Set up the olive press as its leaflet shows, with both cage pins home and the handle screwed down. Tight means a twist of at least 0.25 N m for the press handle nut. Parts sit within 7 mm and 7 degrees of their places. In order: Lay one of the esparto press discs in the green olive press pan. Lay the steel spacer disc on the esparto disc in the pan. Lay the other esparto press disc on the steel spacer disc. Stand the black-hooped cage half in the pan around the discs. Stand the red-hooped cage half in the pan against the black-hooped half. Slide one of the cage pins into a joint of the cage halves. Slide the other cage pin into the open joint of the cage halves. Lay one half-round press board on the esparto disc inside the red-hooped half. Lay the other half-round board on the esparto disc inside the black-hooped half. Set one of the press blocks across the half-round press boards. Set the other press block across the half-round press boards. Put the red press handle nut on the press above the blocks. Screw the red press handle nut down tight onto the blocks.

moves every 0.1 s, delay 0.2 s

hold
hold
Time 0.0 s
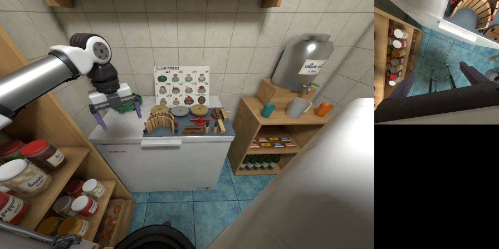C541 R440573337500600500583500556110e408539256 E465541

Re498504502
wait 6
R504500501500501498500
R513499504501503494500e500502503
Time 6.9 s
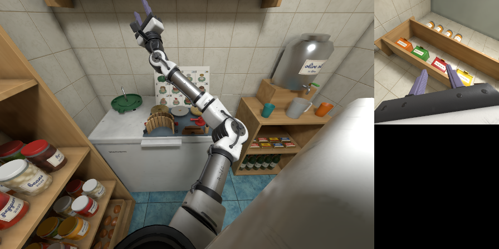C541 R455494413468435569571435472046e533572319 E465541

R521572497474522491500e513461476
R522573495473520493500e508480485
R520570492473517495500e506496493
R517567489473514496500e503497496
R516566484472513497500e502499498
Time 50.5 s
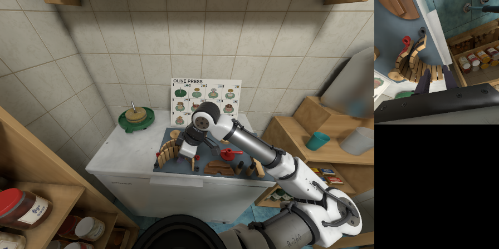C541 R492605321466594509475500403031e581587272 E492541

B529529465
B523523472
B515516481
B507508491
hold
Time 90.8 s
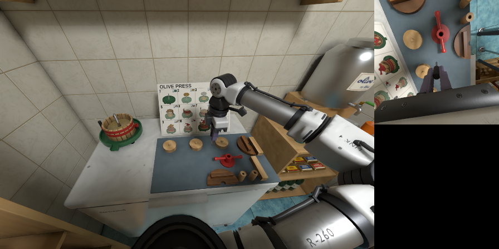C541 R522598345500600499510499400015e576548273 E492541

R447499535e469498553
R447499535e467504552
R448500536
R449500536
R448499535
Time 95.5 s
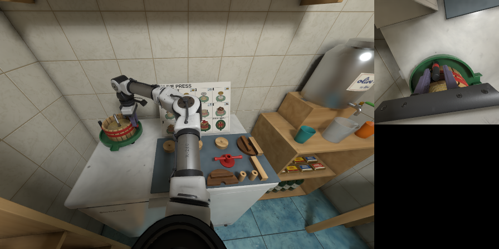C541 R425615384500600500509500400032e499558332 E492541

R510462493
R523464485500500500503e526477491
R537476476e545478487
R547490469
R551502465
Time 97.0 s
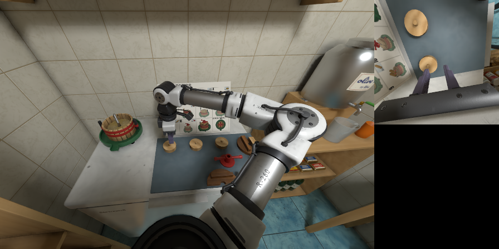C541 R483607345500600501509501400035e559547301 E492541

R552511465e535511442
R552511465e530511438
R551511465e526513435
R550511466e520516435
R547510468e514516437
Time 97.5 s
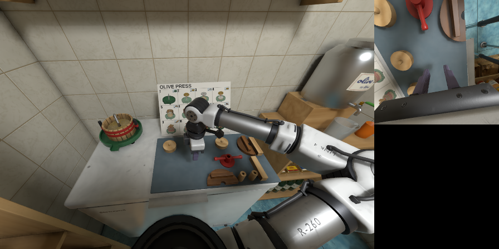C541 R512614325500600501508501400035e580555266 E492541

R540509473e508513445
R531507479
R518504488
hold
R501500500
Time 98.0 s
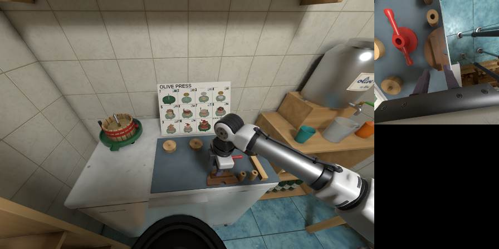C541 R529617313500600501508501400035e584561243 E492541

R500500500
hold
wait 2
R500508500
R501516499499501501500
R501522499
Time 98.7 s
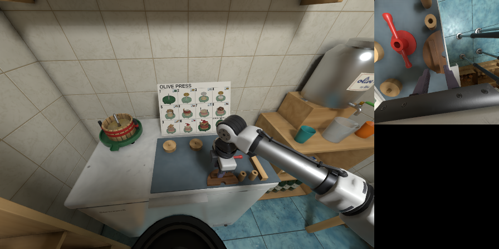C541 R530617313500600500508500400035e584561240 E492541

R501523500
R499519500
R499513500
hold
R500502499
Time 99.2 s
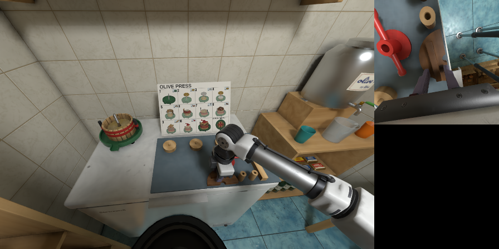C541 R530627313499600499507499400035e585566241 E492541

hold
R500500500500500500465
hold
hold
hold
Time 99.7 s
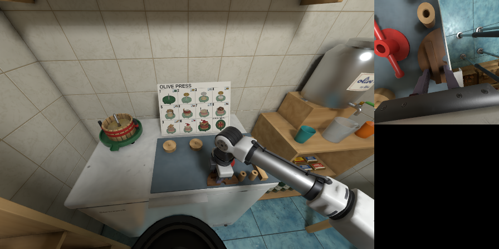C541 R530629313499600499507499400035e585567241 E492541

hold
hold
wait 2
R497487501500497500500
R490474503500492500500
R473469509500479500500e498483528
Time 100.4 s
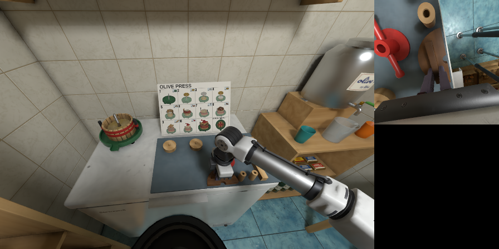C541 R530628313499600499507499400013e585567241 E492541

R457473514500466500500e495486550
R446479517500457500500e491490564
R443484518500455500500e486496570
R443488517500454500500e480497570
R443489518500454501500e474498568
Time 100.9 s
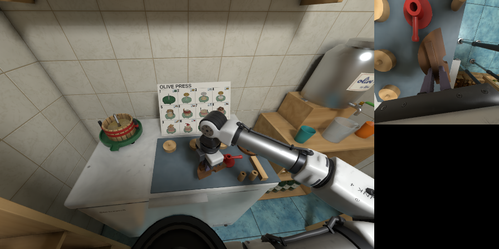C541 R512615318500600499555500417013e581561266 E492541

R442490518500454501500e468499566
R442490518500454501500e463500563
R442490517501454501500e457500559
R443489518501455501500e455502554
R443490518501455501500e450503550
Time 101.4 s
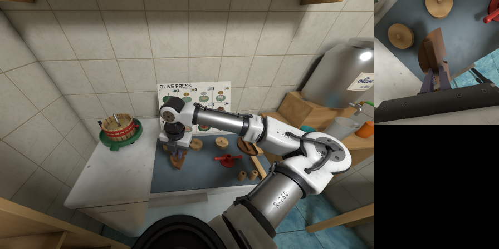C541 R485610327500600499597500475013e569560294 E492541

R443490518500454500500e448502545
R442490517500454500500e446501540
R442489518501454501500e445501534
R442490519501454501500e444501529
R442490520501455500500e442498524
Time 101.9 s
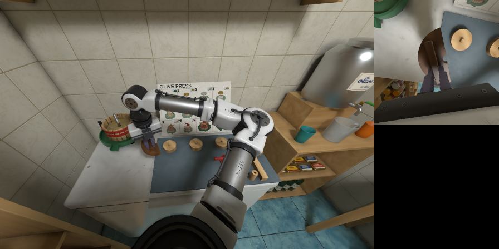C541 R453605337500600499580501560013e538561322 E492541

R443491525501457500500e442487517
R444491530501459501500e443487512
R448492537500464501500e444495509
R453495543500471501500e445502507
R464498549501482501500e451503504
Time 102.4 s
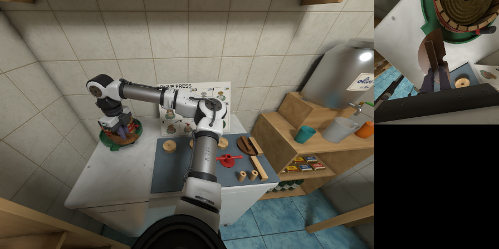C541 R427600348500600499523501597013e514558330 E492541

R475500550502491501500e459502501
R485501542e470501499
R491500531
R496500518501501500500
R500500508
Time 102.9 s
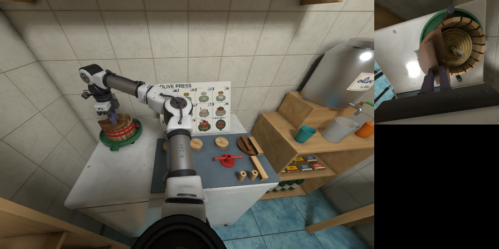C541 R409599371500600499492501600013e488559332 E492541

hold
hold
hold
hold
R500502503501499500500
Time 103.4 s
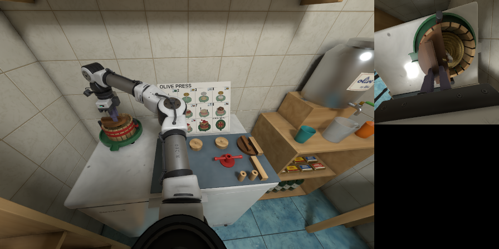C541 R408599374500600500493500600013e486559332 E492541

R501504505502498499500
R501507504
R500508502501499500500
R500511500
R500513500
R500515499
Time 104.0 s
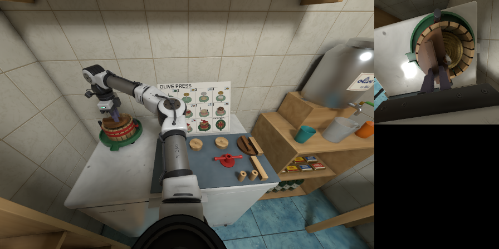C541 R408602376501600502491498600013e487561332 E492541

R500516499
R500515499
R501512500
R500507500
hold
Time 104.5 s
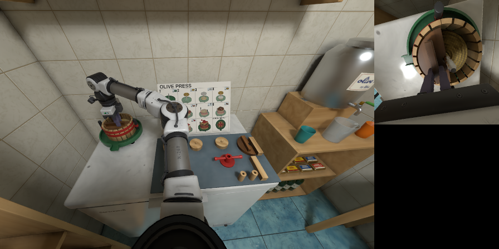C541 R408609375500600502491498600013e488564333 E492541

R500500500
hold
hold
hold
R500500500500500500515
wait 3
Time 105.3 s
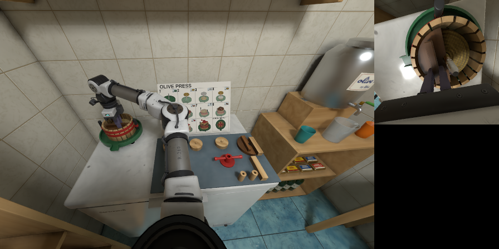C541 R408611375500600502491498600013e488565333 E492541

hold
hold
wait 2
R501485500e499488498
R505471500500502500506
R524469498500507500500
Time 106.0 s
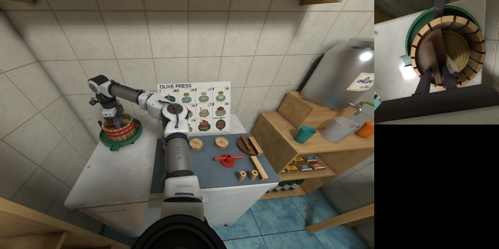C541 R409611375500600502491498600028e488565333 E492541

R546479497500513500500
R561491497500516500500e561494497
R566499496500517500500e564497494
R566505495499518500500e563501490
R566508494499518501500e562505486
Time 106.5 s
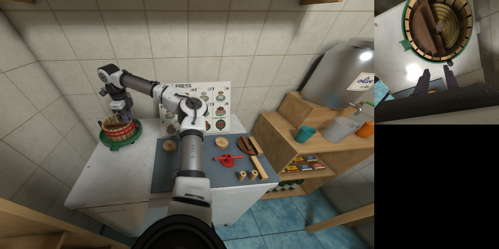C541 R427600374500600502509498600034e503559332 E492541

R567509495499518500500e559505482
R567508495499518500500e556506479
R566508495499518500500e554505475
R566508495499518500500e551504472
R566508495499517500500e547504470
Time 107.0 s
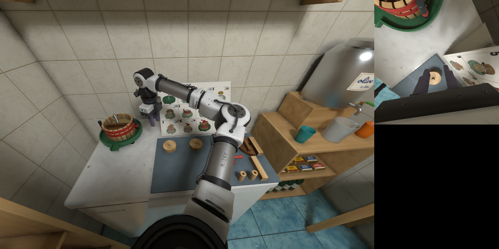C541 R461604371500600502539498592034e533561324 E492541

R566508495499517500500e544506468
R565508495500518500500e541508467
R565508496500518500500e537506466
R565508496499518500500e533504465
R566508496499518500500e529505466
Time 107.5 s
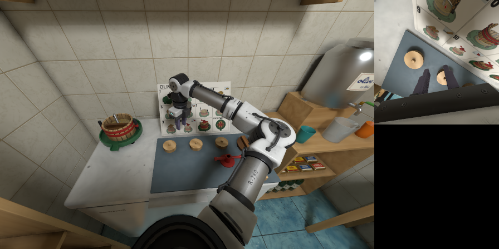C541 R494608369500600502566499575034e557564308 E492541

R566508495499517500500e527506465
R565508495500517500500e524506466
R565508495500518500500e520505468
R565508496500518500500e517505470
R566508496499518499500e514505473
